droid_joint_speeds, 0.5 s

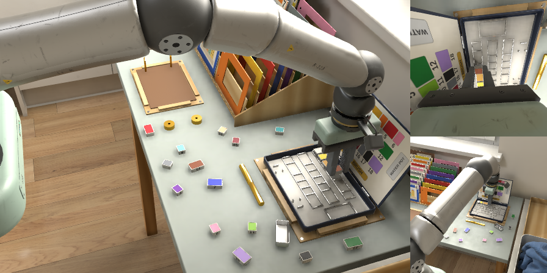R joints 19 70 24 58 -28 56 -84, 718 -86 39, 2 0 -100, -100 0 -2, 18. Torso joints 541. Base. Camera 265 -644 726, 23 71 -67, 95 -30 0

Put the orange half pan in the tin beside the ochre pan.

[0.00, 0.04, -0.01, -0.02, -0.01, -0.03, 0.00, 0.85, 0.000, 0.000, 0.000, 0.000]
